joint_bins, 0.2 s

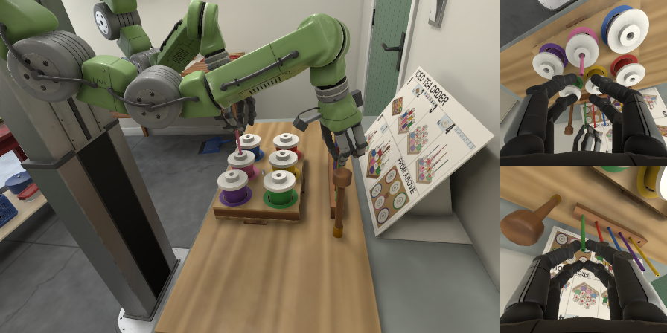R joints -13 21 30 56 146 113 41, 644 -49 181, 23 11 -97, -44 90 0, 4, tips 18 -10 147, 18 10 147, -18 7 147, -18 -8 147. L joints -28 -42 69 93 47 -132 -38, 386 39 220, 24 -11 -97, 41 91 0, 19, tips 18 18 146, 18 -18 147, -18 -17 147, -18 17 147. Torso joints 816. Base. Camera 579 -597 524, -23 80 -55, 97 20 -12

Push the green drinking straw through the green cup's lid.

128 129 128 127 128 128 128 0 128 128 127 128 126 126 128 128 126 128 129 126 149 139 138 113 142 116 118 40 128 128 128 128 128 128 128 128 128 128 128 128 128 128 128 128
